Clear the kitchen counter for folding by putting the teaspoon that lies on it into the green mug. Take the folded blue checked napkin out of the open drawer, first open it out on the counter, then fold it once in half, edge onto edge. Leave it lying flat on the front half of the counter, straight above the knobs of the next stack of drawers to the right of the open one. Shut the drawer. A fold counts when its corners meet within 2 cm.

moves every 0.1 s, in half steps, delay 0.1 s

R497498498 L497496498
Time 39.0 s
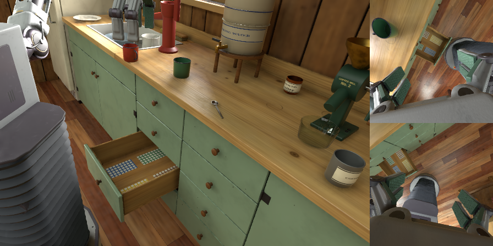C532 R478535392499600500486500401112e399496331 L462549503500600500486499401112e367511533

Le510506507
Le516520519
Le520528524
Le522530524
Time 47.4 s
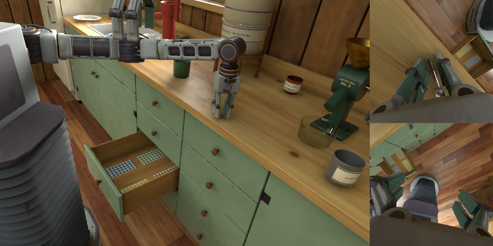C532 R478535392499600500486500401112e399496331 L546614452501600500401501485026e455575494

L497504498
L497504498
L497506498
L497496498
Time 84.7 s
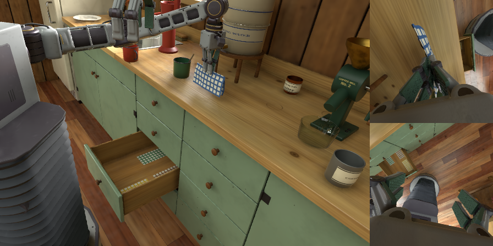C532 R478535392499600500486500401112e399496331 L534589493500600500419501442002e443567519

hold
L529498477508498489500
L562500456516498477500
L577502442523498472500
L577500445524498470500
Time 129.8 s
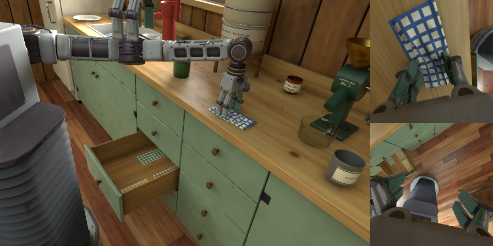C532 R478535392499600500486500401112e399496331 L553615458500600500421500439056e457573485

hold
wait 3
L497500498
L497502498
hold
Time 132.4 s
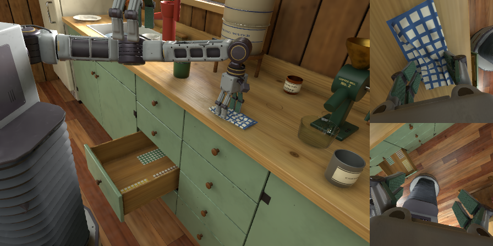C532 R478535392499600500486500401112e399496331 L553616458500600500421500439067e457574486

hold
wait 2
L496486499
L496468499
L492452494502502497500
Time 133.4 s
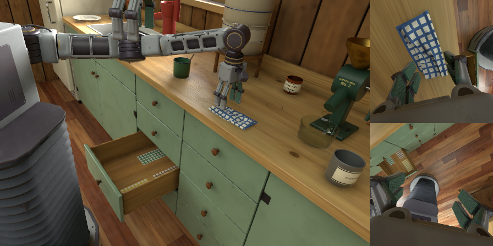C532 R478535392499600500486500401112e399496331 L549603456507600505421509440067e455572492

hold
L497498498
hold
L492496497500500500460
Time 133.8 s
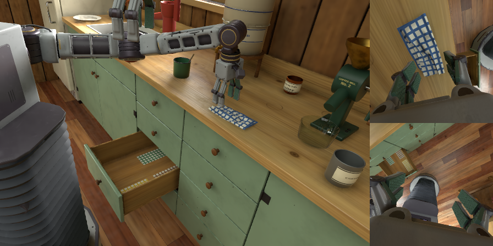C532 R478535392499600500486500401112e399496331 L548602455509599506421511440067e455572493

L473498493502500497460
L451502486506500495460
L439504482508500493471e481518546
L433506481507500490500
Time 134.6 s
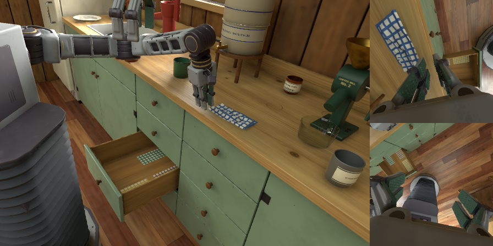C532 R478535392499600500486500401112e399496331 L523605449520597515423526442019e447577512

L399530486509500491500e472516542
L401548497508498493500e469524542
L409558510e463522547
L417566519503500500500
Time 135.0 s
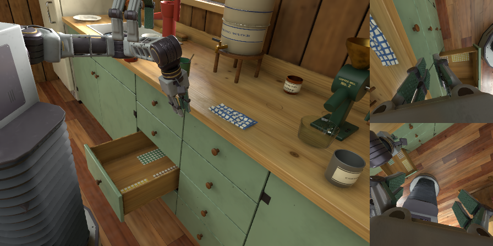C532 R478535392499600500486500401112e399496331 L503614448527594520425534443019e439581522

L424574526
L428576531
L429578533
L429578533499500502500
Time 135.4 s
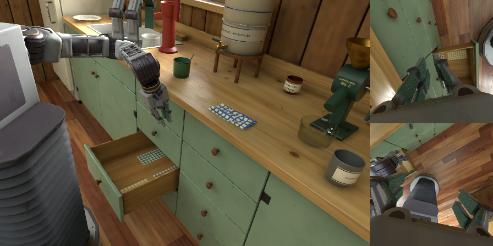C532 R478535392499600500486500401112e399496331 L488631454527594521425534443019e429585533

L429578533
L428578534
L429578533499500502500
L429578533
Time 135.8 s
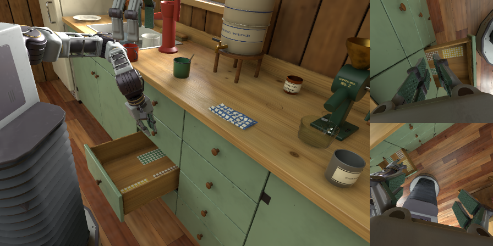C532 R478535392499600500486500401112e399496331 L473648462526594520425533443019e416587542

L429578533
L429576533500500503500
L429576533
L429576533499500502500
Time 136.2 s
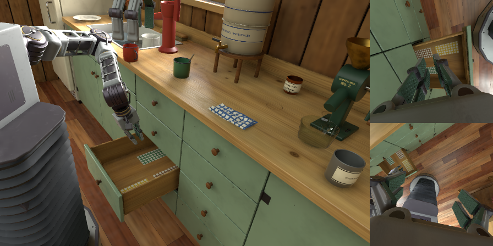C532 R478535392499600500486500401112e399496331 L458665469525595520424532443019e405587547

L426576530
L424574526
L420570521
L415568518
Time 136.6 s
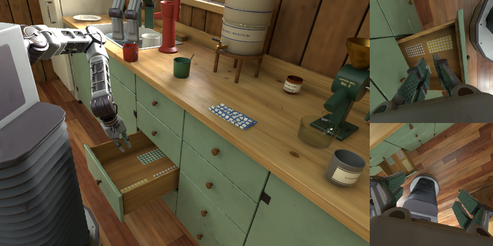C532 R478535392499600500486500401112e399496331 L442682475525595519424531442019e397586551

L410564511
L406560506
L404554499e496516499
L402552495
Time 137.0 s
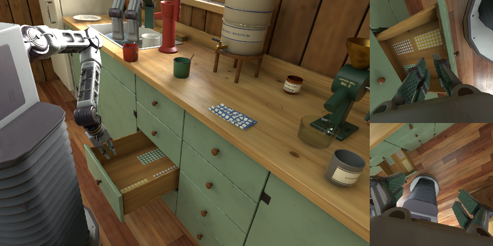C532 R478535392499600500486500401112e399496331 L423696477525595519425531442019e394589551

L403548491
L401550490
L420558491
L445568494
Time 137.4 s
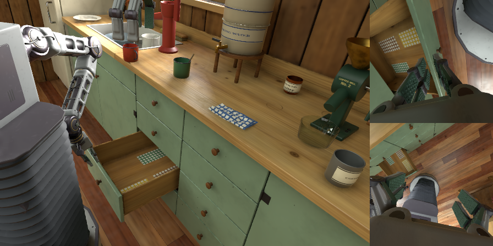C532 R478535392499600500486500401112e399496331 L404707475525595519425531442019e394598548

L471576499501500498500
L490578500
L500576500502500497500
L502574501
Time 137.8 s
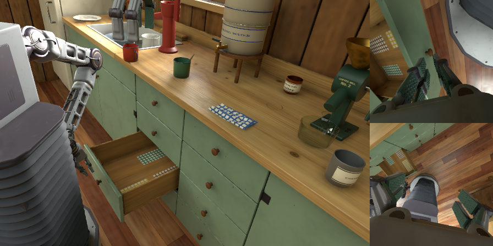C532 R478535392499600500486500401112e400496331 L400724475526594520425533443019e395610543

L500548500
L500518500
hold
hold
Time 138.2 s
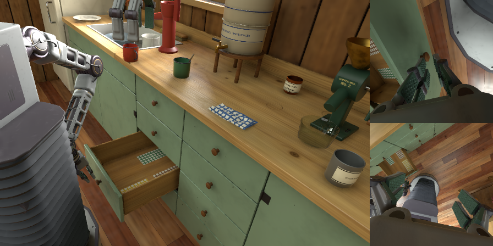C532 R478535392499600500486500401112e400496331 L400731475527594521425534443019e396614541

hold
hold
hold
L501498498
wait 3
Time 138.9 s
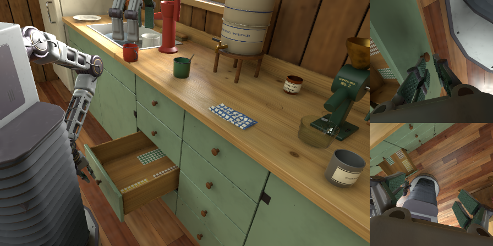C532 R478535392499600500486500401112e400496331 L401731475527594520425534443019e396614541

L518498513504500495480
L536498526509500491500
L545500533510500490500
L542500533508502489500
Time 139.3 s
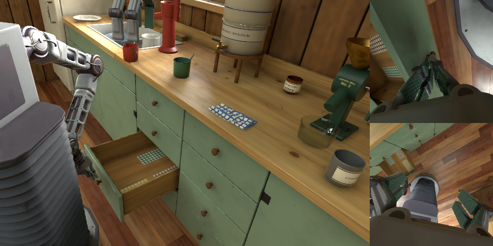C532 R478535392499600500486500401112e400496331 L407732480531592525427540444000e396613541

L547498537508502489500
L558498542508500489500
L571498552508498489500
L576496558508500489500
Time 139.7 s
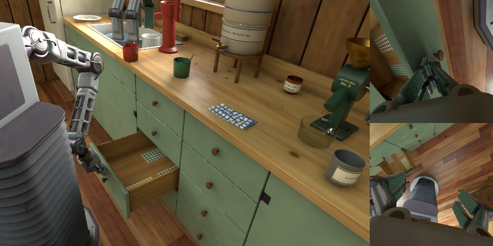C532 R478535392499600500486500401112e400496331 L418732488538588529430547447000e397610542

L581496562508500489500
L581494562507500490500
L581494562507500490500e512482504
L581494562508500489500e513486502
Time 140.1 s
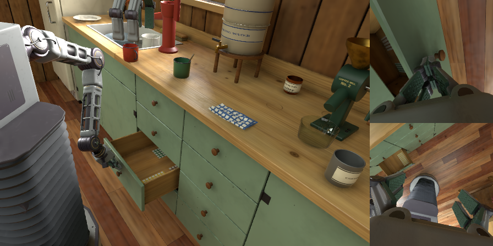C532 R478535392499600500486500401112e400496331 L435732501543584533433554450000e398606544

L581494562508498489500e512490501
L581494562508500489500
L581494562508500489500
L580494560508500489500
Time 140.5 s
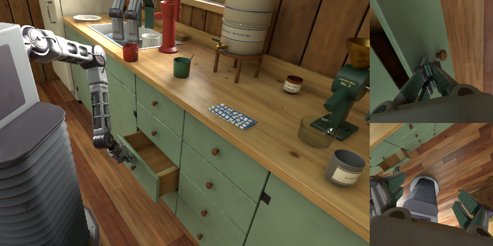C532 R478535392499600500486500401112e399496331 L451733513549579537437562453000e400604544

L578494559507500490500
L573494556507498490500
L559494545507498490500
L542494533506500492500
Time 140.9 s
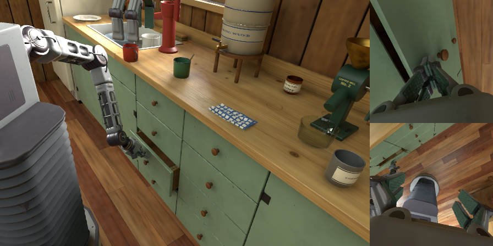C532 R478535392499600500486500401112e399496331 L467732525554574541442568455000e402605543

L533496526505500494500
L531494525504500495500
L520494517502500497500
hold
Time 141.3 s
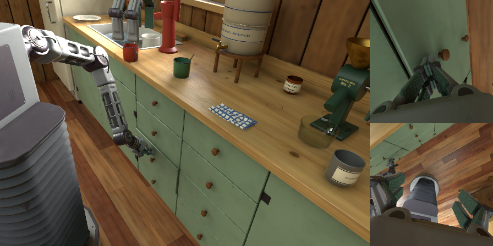C532 R478535392499600500486500401112e399496331 L473732530556571542443571457000e403605542

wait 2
L500498500
L502498501
L505498504
L506498505
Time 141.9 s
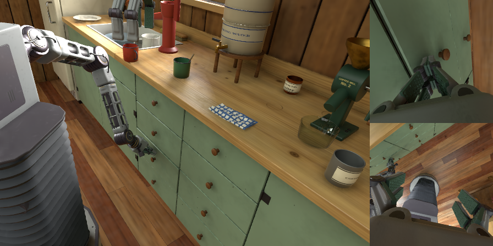C532 R478535392499600500486500401112e399496331 L473732530556571543444571457000e403606542

L506498505
L505496504
L506496505
L508496506
L498496499
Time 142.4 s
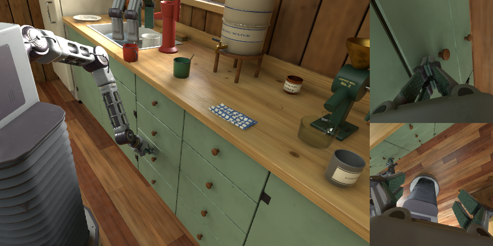C532 R478535392499600500486500401112e399496331 L474732530556571542443570457000e403605542

hold
hold
hold
hold
hold
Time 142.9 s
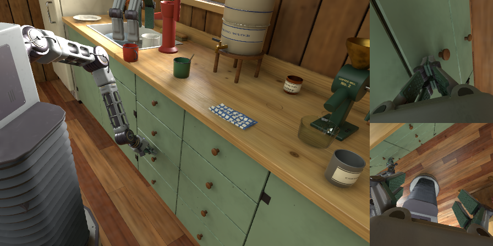C532 R478535392499600500486500401112e399496331 L474732530556571543444571457000e403606542

L477484481501500498540
L454472464
L441466455
L443466456
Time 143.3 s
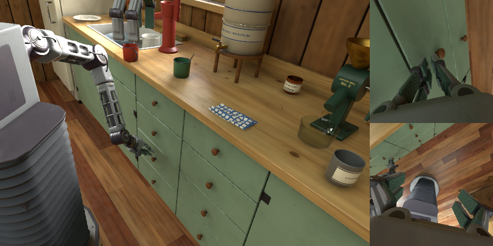C532 R478535392499600500486500401112e399496331 L466728524557570543444571458030e400603544

L441468455
L446470458
L466480472
hold
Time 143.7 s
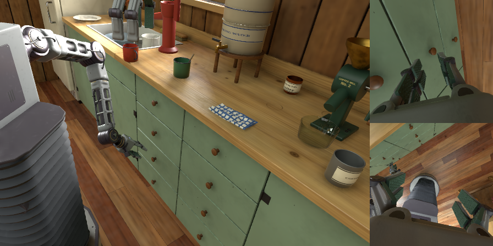C532 R478535392499600500486500401112e399496331 L456722517557570543444571458040e398601546

hold
L498496499
hold
hold
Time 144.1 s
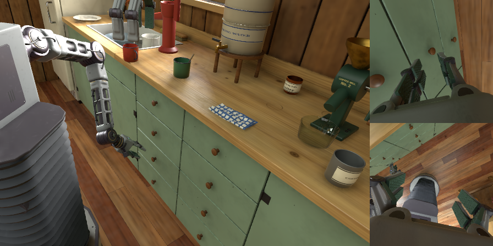C532 R478535392499600500486500401112e399496331 L456722517557570543444571458040e398601546

hold
hold
hold
hold
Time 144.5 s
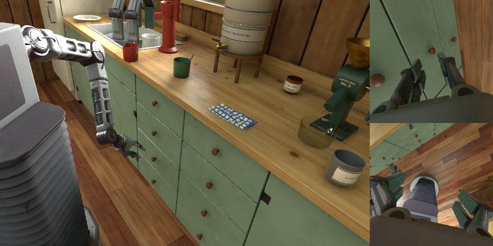C532 R478535392499600500486500401112e399496331 L456722517557570543444571458040e398601546

hold
hold
hold
hold
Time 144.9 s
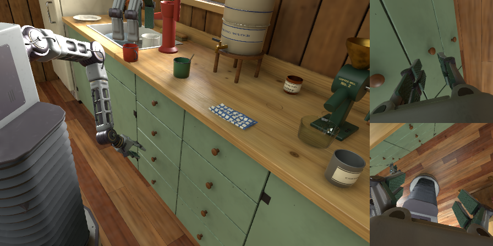C532 R478535392499600500486500401112e399496331 L456722517557570543444571458040e398601546

done
